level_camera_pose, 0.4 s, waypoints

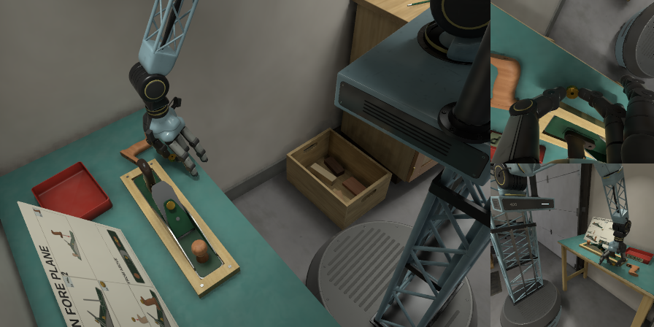R -296 888 839, -1 100 1, 90 1 -44, 19, tips 0 -23 175, 30 94 176, 0 20 178, -30 95 176. Base. Camera 923, -6 75 66, 100 8 0
R426722460499600501590501456019t500500500i500500500m500500500r500500500 B500500500

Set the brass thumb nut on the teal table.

R426723460499600501590501456004t500508497m500490496
